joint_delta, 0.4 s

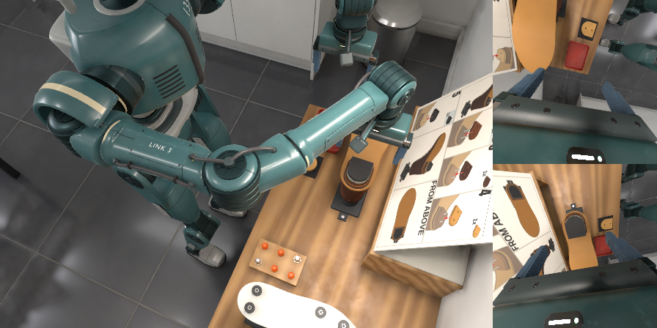R joints 95 4 -90 63 -86 93 -32, 532 11 307, 0 -1 -100, -100 -1 0, 110. L joints 95 49 -88 112 95 -94 -26, 419 188 311, 0 0 -100, -100 0 0, 110. Torso joints 483. Base. Camera 529 -454 1054, -26 40 -88, 91 40 -9

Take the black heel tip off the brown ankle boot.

R487502493505492487497466 B500500500
